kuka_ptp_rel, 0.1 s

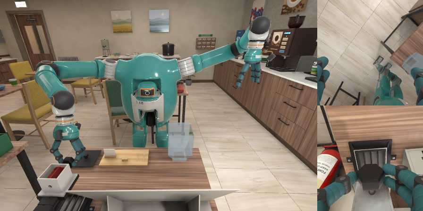R joints 92 69 -85 97 84 -67 -38, 556 -271 175, 27 -2 -96, 2 100 -1, 39, tips 0 -28 146, 12 27 146, -12 28 146. L joints 107 120 -73 108 -66 109 -39, 283 494 404, 0 0 -100, 58 -82 0, 126, tips 0 75 145, 12 -74 147, -12 -74 147. Torso joints 474. Base. Camera 999 91 601, -91 -3 -41, -2 100 -2

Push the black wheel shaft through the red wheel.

R: PTP_REL {A1 0.02, A2 -0.74, A3 0.14, A4 -1.43, A5 0.26, A6 -0.10, A7 -0.77}
R: GRIP(23.4)
